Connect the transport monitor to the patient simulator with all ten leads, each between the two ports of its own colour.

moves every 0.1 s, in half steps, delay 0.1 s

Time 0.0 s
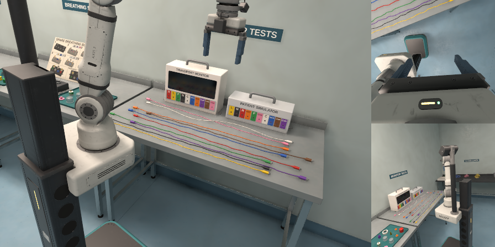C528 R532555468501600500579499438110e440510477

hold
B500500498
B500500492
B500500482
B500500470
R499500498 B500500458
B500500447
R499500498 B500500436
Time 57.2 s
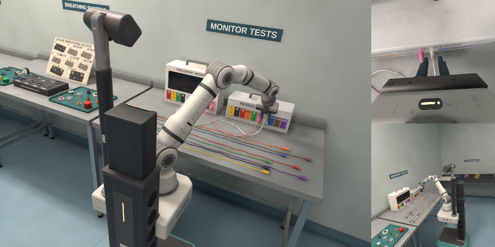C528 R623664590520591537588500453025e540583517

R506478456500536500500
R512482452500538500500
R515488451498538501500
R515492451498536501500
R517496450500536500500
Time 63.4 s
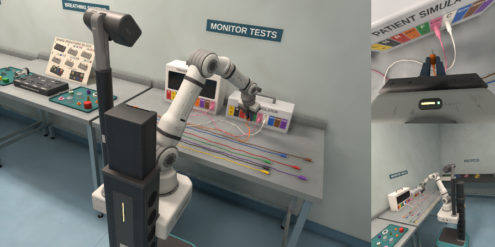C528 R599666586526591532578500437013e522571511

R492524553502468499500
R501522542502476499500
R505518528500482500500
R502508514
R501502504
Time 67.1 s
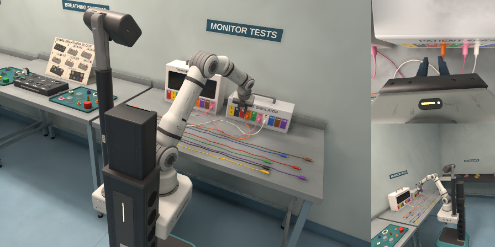C528 R589661601514591540594499467025e523574517

R393488514501472502500
R394492518501472502500
R395494520501472502500
R394496518500472500500
R394496518500472500500
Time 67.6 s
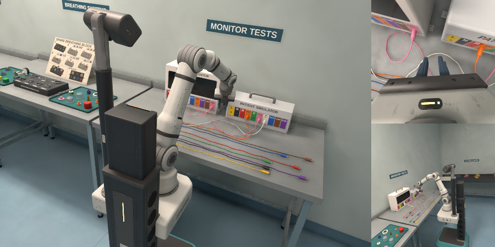C528 R560659605503591542600500493025e510568512

R395498520499470503500
R396502522499470503500
R394502524500472500500
R394500522500472500500
R396502522501472502500
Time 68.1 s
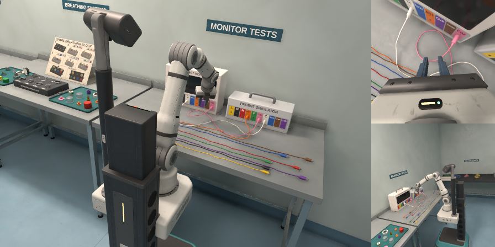C528 R531659611492591541598499520025e501565511

R398506523501472502500
R396506524500472500500
R394506522500472500500
R396506522501472502500
R396506524501472502500
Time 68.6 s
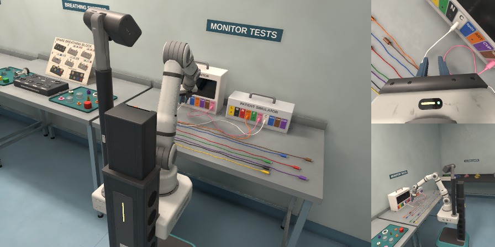C528 R502661617482591537589499545025e495566514

R396508524501472502500
R396510524501470502500
R398510523500470500500
R398512523500472500500
R398514523501472502500
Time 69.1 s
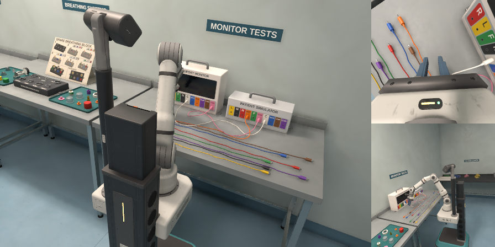C528 R474663624472591531574499567025e488568522

R398516523501472502500
R399518525500472500500
R401520524500472500500
R406524522501472502500
R414526520501474502500
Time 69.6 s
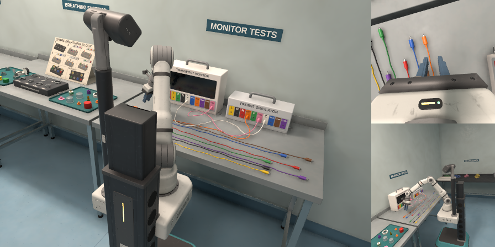C528 R446668630465591522554500584025e479575533

R431528514501480502500
R453532509501486502500
R474524504500490500500
R491512503
hold
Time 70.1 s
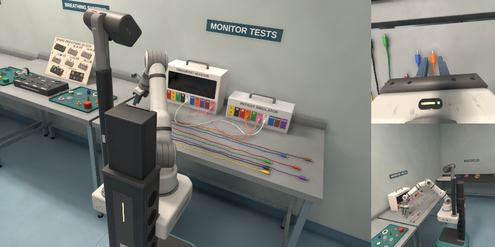C528 R432675633462591517540500592025e473582542

hold
hold
hold
R500514500
R499528498
R499530498
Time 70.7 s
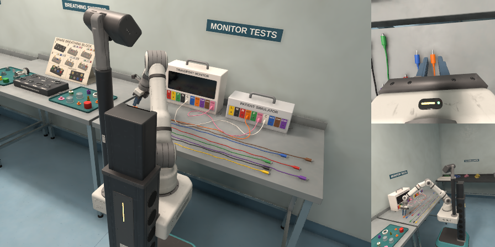C528 R432678633462591517540500592025e472582542

R500524500
R500516500
R500508500
R500502500
hold
R500500500501500502475
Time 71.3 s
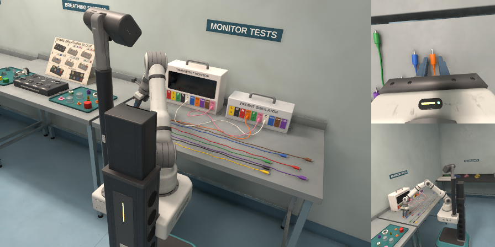C528 R432682633462591517540500592025e472584544

hold
hold
hold
hold
hold
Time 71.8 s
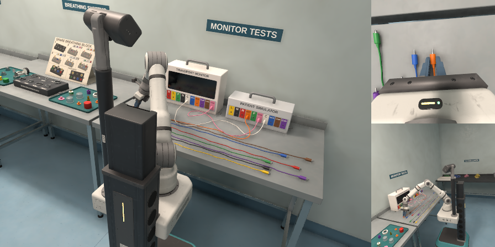C528 R432682633461590517540500592013e472584544

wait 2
R504482499499510498500
R512462498499522498500
R528448495500532500500
R548446493500536500500
R564450489500538500500
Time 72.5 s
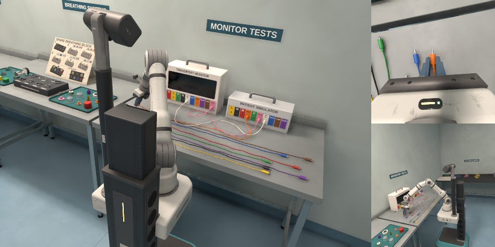C528 R435676633464591522553500585013e473580539

R573458486500538500500
R580468486500538500500
R584474487499538498500
R586480486499538498500
R586484486499538498500
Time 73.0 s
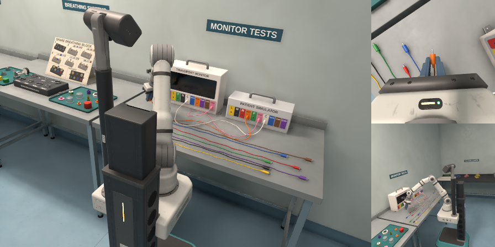C528 R456665629474591534580500560013e480571527

R588488486500538500500
R589492488500540500500
R589494490499540498500
R588498492499538498500
R588502492499538498500
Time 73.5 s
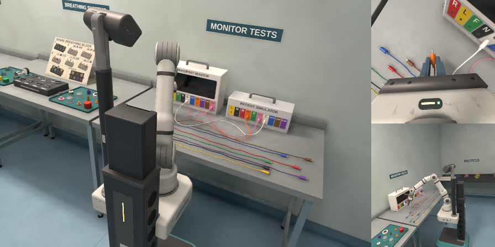C528 R480662626488591541596500528013e486567520

R590504493499538498500
R590506498500538500500
R589510502500538500500
R587514507499538498500
R584518512499538498500
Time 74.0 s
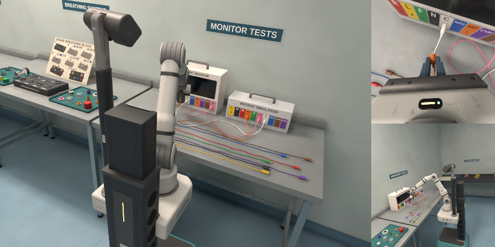C528 R504664625503591542600501492013e491567519

R576524519499536498500
R563526525502534499500
R543526528502526499500
R527520525499518498500
R513510515
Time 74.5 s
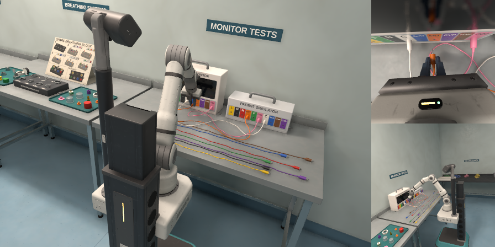C528 R522670631516591539592500461013e496572528

R503502503500502500500
hold
hold
R503500508
R506500513
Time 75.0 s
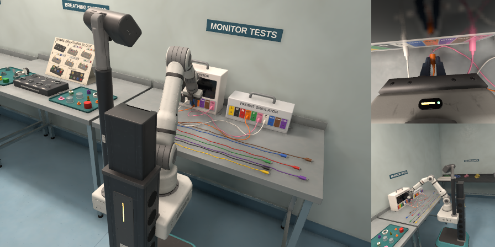C528 R524671633518591538591500458013e497574531

R508500512
R506500511
R506498513
R507500515
R507500515502502499500
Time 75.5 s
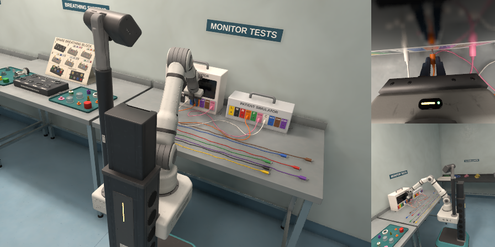C528 R526671636518591538591500458013e498576533

R508500516
R510500518
R511500520
R510500518
hold
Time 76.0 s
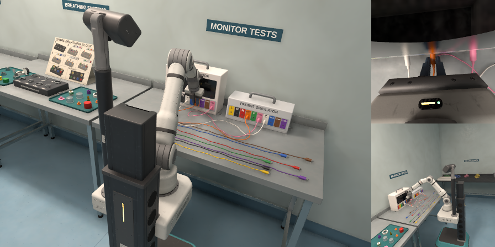C528 R527671639518591537590500457013e499577536

R504500505
R501500497
hold
hold
R499498498500500500512
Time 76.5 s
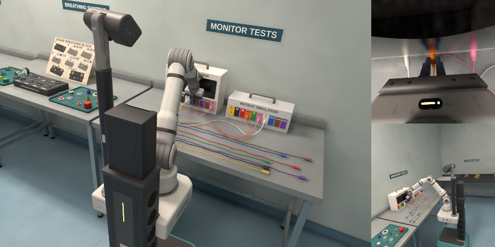C528 R527671639518591538591500457013e498577535

hold
hold
hold
hold
hold
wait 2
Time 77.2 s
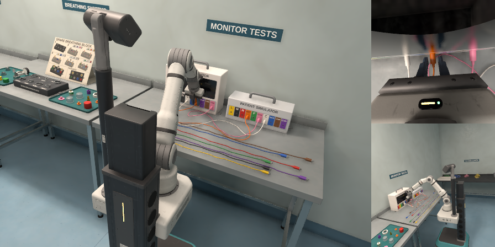C528 R527671638518591538591500458025e498577535

R499498498
R497480492
R493462485500498500500
R482458478500490500500
R473464475500480500500
R460470475500472500500
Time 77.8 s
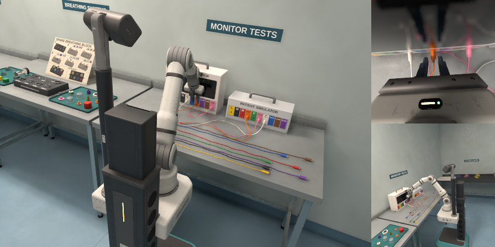C528 R525665635517591539592500460025e497574530

R448474475500468500500
R440482478500464500500
R438488478498464501500
R437492481498464501500
R435494481500464500500
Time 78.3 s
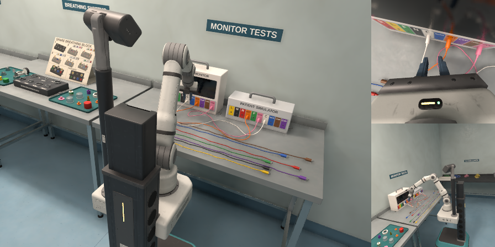C528 R511659629505591542599500490025e493568521

R435500481501464502500
R434502484501464502500
R434504486498464501500
R434506484498464501500
R434508484500464500500
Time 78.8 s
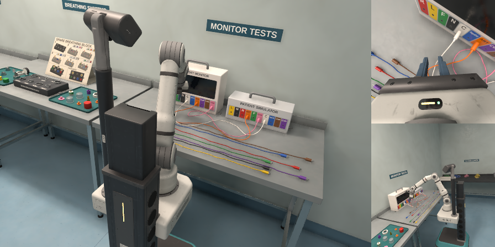C528 R493659624490591541597500524025e490566517

R434510486501464502500
R437512487501464502500
R437516487500464500500
R436518485500464500500
R437520487498464501500
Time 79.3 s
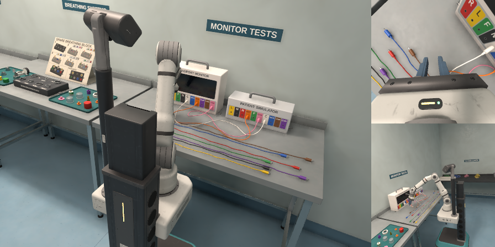C528 R475662620477591536584500555025e487566517

R439524488498464501500
R441528488501464502500
R450532489501466502500
R461534492500470500500
R475532494500476500500
